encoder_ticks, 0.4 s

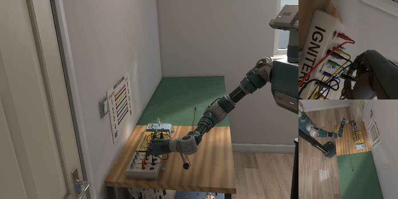R joints 43 22 -56 73 -31 -86 14, 668 -258 104, 8 -95 -32, 100 7 3, 0, tips 17 35 106, 19 55 108, 7 44 65, -10 43 57, -22 42 52. Torso joints 796. Base. Camera 1065 1003 851, -29 -89 -34, -94 33 -8
2539,2293,1409,2876,1698,1075,2213,0,17,35,106,19,55,108,7,44,65,-10,43,57,-22,42,52,796,0,0,2048

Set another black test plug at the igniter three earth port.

2528,2285,1411,2845,1707,1100,2242,0,17,38,105,19,52,106,7,44,65,-11,43,56,-22,42,52,796,0,0,2048
